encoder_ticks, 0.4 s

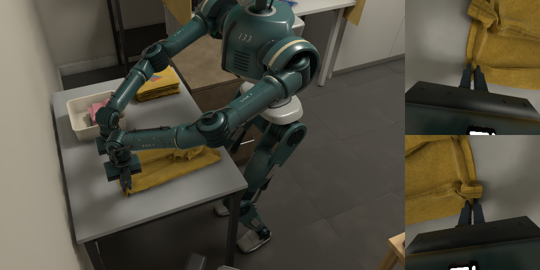R joints 72 -5 -84 32 73 -78 -48, 585 -17 18, 1 -1 -100, 100 -6 1, 7. L joints 75 12 -95 48 84 -74 -57, 592 113 19, 1 -1 -100, -100 7 -2, 8. Torso joints 392. Base. Camera 720 933 988, -33 -65 -68, -89 46 0
2862,1990,1088,2417,2882,1159,1501,7,2906,2183,969,2591,3008,1209,1401,8,392,0,0,2048

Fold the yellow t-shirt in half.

2885,2081,1081,2633,2843,1135,1629,4,2944,2263,971,2764,2966,1217,1500,8,393,0,0,2048
